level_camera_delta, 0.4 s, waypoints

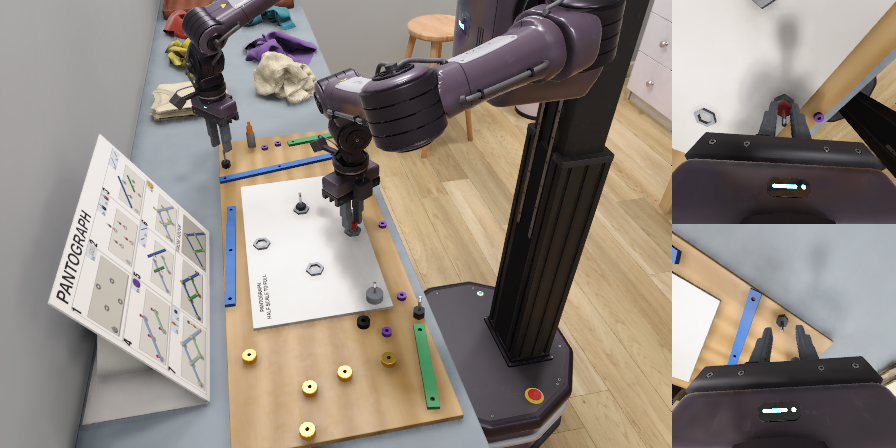R -298 684 1152, 0 100 0, -77 0 64, 33. L 9 712 882, 0 100 0, 76 0 65, 18. Base. Camera 1541, -2 63 77, 100 3 0

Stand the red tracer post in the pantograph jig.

R501500499 L501501498500500500482 B500500500
